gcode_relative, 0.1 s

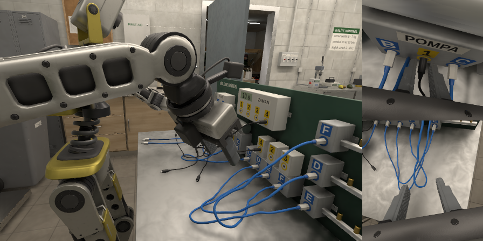R 341 -395 285, 54 25 -81, 42 -91 0, 45. L 617 111 78, 66 0 -75, 1 -100 1, 21. Base. Camera 197 -696 445, 20 94 -29, 98 -21 1

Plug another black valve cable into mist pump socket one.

T2 G91 G1 X0.0 Y0.0 Z0.0 A0.0 B0.0 C0.0 S27.4
